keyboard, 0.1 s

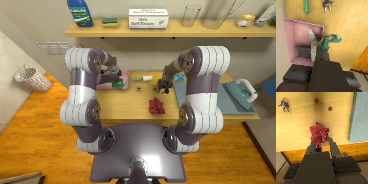R 188 607 395, 0 100 1, 100 0 5, 46. L -169 596 506, 1 99 17, 0 17 -99, 4. Base. Head 0 57. Camera 1677, 0 84 54, 100 0 0

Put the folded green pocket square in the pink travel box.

L> a5 f2 w9 i1
